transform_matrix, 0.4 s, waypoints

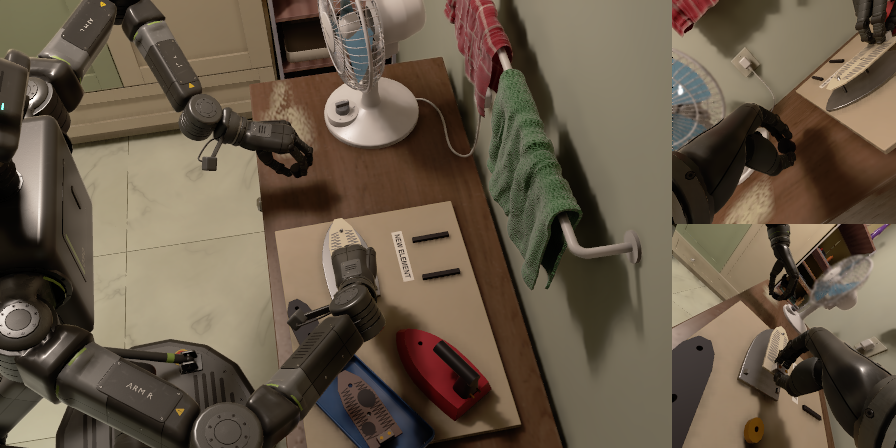R 518 -63 73, 17 31 -93, -1 95 32, 9, tips 15 34 124, 24 58 126, 6 59 126, -10 42 56, -22 42 51. L 455 214 73, 36 -8 -93, -90 21 -37, 20, tips 15 -29 124, 23 -62 126, 6 -65 126, -10 -41 64, -21 -39 58. Camera 422 -836 1343, 6 58 -82, 98 -19 -6
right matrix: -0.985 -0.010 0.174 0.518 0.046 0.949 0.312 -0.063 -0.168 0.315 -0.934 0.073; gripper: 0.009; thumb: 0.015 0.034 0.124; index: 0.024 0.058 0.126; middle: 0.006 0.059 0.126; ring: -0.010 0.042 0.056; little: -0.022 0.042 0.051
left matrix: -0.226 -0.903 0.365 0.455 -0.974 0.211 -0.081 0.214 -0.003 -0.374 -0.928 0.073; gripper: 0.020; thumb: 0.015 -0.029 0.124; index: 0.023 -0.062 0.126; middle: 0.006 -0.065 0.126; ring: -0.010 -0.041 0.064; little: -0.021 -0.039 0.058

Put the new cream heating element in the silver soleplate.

right matrix: -0.985 -0.009 0.175 0.518 0.047 0.948 0.314 -0.063 -0.168 0.318 -0.933 0.050; gripper: 0.000; thumb: 0.016 0.048 0.119; index: 0.022 0.050 0.123; middle: 0.006 0.052 0.122; ring: -0.011 0.042 0.057; little: -0.022 0.042 0.050
left matrix: -0.226 -0.903 0.365 0.455 -0.974 0.211 -0.082 0.214 -0.003 -0.374 -0.928 0.073; gripper: 0.017; thumb: 0.015 -0.031 0.124; index: 0.023 -0.061 0.125; middle: 0.006 -0.063 0.125
